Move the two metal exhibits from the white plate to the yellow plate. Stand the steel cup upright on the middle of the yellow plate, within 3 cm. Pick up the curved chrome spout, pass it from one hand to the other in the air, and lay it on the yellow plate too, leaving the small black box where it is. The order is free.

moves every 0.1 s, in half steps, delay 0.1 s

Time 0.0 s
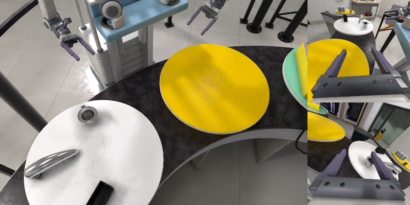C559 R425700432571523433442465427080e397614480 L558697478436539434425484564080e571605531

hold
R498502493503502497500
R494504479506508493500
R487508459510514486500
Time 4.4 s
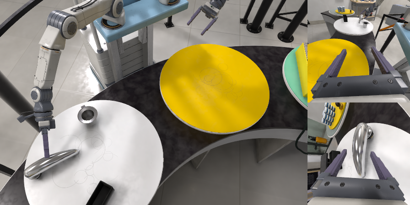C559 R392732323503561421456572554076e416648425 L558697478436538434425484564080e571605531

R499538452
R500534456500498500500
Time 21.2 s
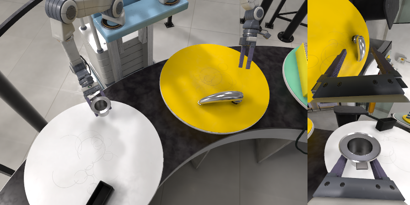C559 R449735377551544426418500443059e418634431 L618714428492570429500429429080e579622507

R639500553500474500500
R639500553501474498500
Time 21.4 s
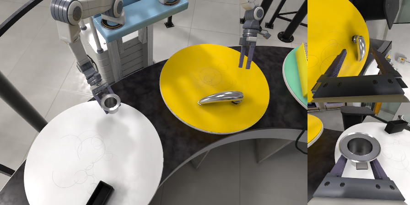C559 R460736381556544430422500438059e424634429 L618714428492570429500429429080e579622507

R639502553501474498500
R638502555500474500500
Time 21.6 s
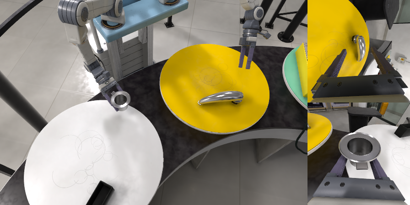C559 R471736385561544434427500432059e431634426 L618714428492570429500429429080e579622507

R638502555500474500500
R638502555500474500500
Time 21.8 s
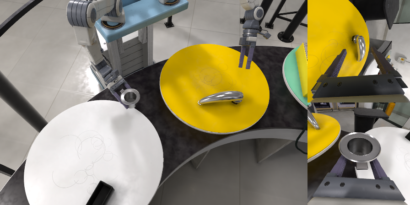C559 R483736389566544439432500427059e438634424 L618714428492570429500429429080e579622507

R636502554500474500500
R636502554500474500500
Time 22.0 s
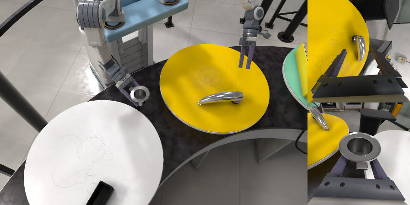C559 R494736394570544444437500422059e447635423 L618714428492570429500429429080e579622507

R636500554498474499500
R638500555501474498500
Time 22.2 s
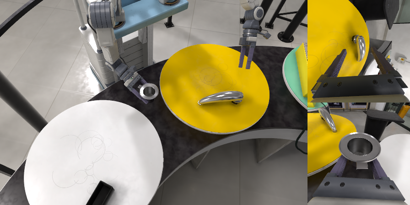C559 R506736398574545449443500418059e457635423 L618714428492570429500429429080e579622507

R638500555501474498500
R636502554500474500500
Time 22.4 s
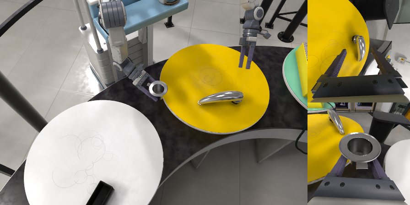C559 R517737402577544455449500414059e467635425 L618714428492570429500429429080e579622507

R636502554500476500500
R634502554500476500500
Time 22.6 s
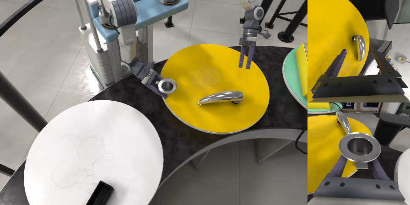C559 R528737407581544460456500410059e476635427 L618714428492570429500429429080e579622507

R636500554500474500500
R636500556500474500500
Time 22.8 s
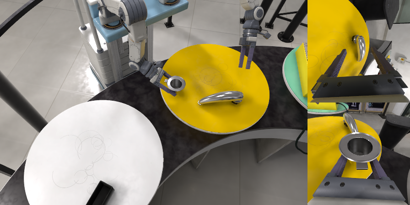C559 R540737411583544466462500407059e485635431 L618714428492570429500429429080e579622507

R636500556500474500500
R634500556500474500500
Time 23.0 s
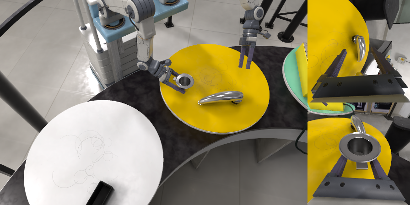C559 R551737415585544472469500405059e492635436 L618714428492570429500429429080e579622507

R634502554498476499500
R630504553500476500500
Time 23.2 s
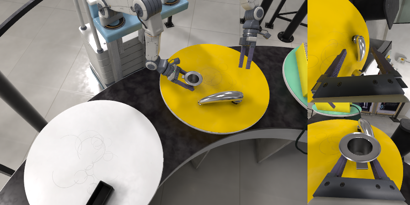C559 R562737420587544479476500403059e499636440 L618714428492570429500429429080e579622507

R627508552500476500500
R617512549500478500500
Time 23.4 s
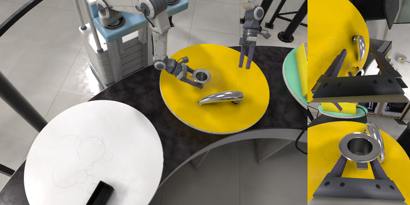C559 R573738424588544485483500401059e504637444 L618714428492570429500429429080e579622507

R607520546500480500500 L500500500
R589532538500484500500
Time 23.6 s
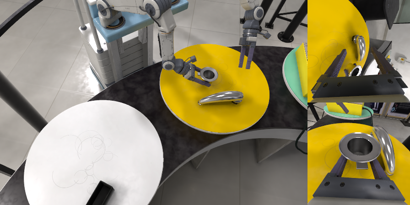C559 R583739428589544490489500401059e508640447 L618714428492570429500429429080e579622507

R569540528501486498500
R542542519
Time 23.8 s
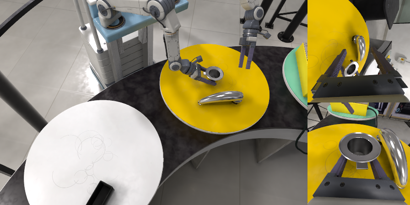C559 R591741431589544495494500400059e512643450 L618714428492570429500429429080e579622507

R522536509
R507526504500498500500
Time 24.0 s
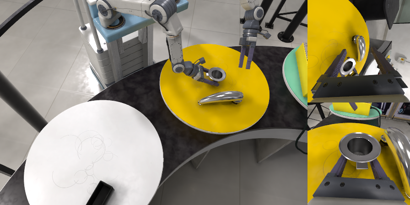C559 R594745433590544497497500400059e515648450 L618714428492570429500429429080e579622507

R502518501
hold
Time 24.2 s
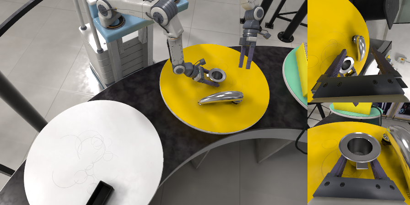C559 R595747433590544497497500400059e516651450 L618714428492570429500429429080e579622507

hold
hold
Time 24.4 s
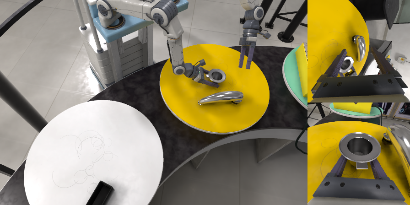C559 R595748433590544498497500400059e516652450 L618714428492570429500429429080e579622507

hold
R500500500500500500521
hold
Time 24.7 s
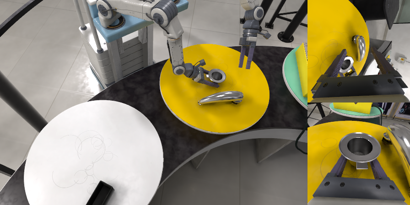C559 R595748433590544498497500400059e516652450 L618714428492570429500429429080e579622507

hold
hold
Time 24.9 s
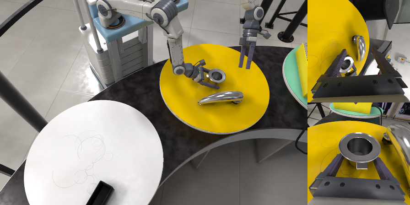C559 R595748433590544497497500400080e516652450 L618714428491570429500429429080e579622507

R489496501
R472490502
R446480501
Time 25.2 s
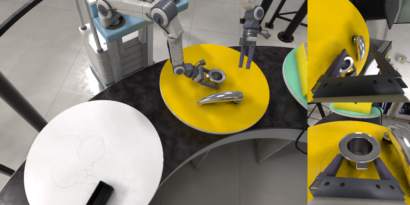C559 R595748433590544498497500400080e516652450 L618714428491570429500429429080e579622507

R420468502
R404452501
